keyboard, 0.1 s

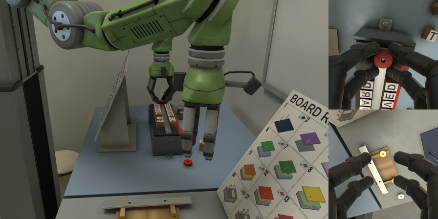R 70 242 452, 0 100 0, -24 0 -97, 28, tips 18 -22 147, 18 21 147, -18 22 147, -18 -22 147. L -7 339 1002, 0 100 1, 98 0 21, 10, tips 18 14 146, 18 -12 146, -18 -13 147, -18 13 146. Base. Camera 434, 1 36 93, 100 -2 0

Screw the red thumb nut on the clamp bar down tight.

R> x1 L> q12 z4
